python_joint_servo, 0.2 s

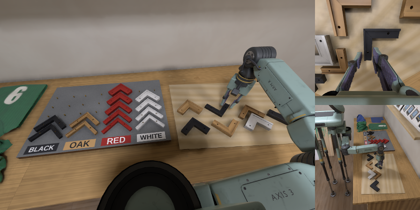R joints 94 95 -83 89 -86 97 -134, 590 -422 53, 0 -1 -100, 77 64 0, 29. Torso joints 621. Base. Head -8 50. Camera 232 -11 526, 64 -9 -77, -14 -99 0
arm.servo_j([1.641, 1.650, -1.447, 1.560, -1.497, 1.693, -2.339])
arm.gripper.move(0.029)
torso.move(0.621)
base.move(0.000, 0.000, 0.000)
head.move(-0.141, 0.872)

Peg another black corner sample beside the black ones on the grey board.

arm.servo_j([1.641, 1.648, -1.450, 1.563, -1.500, 1.690, -2.336])
head.move(-0.139, 0.871)
